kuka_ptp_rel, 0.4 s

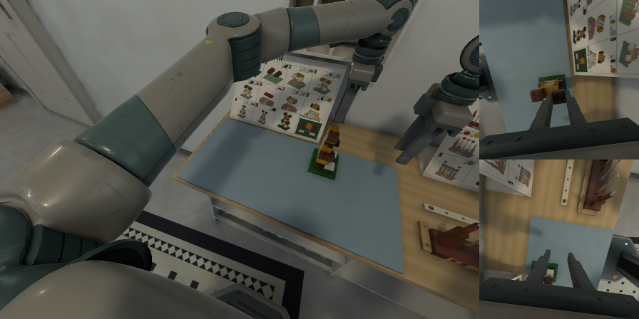R joints 102 37 -96 94 -81 91 146, 643 -207 190, 0 0 -100, -100 -2 0, 44. L joints 99 2 -90 56 97 -95 -35, 725 -30 206, 0 0 -100, 100 1 0, 30. Torso joints 574. Camera 127 32 577, 59 29 -75, 43 -90 0

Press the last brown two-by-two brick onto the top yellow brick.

L: PTP_REL {A1 -1.01, A2 0.30, A3 -0.26, A4 0.79, A5 -0.63, A6 0.87, A7 0.40}
L: GRIP(0.0)
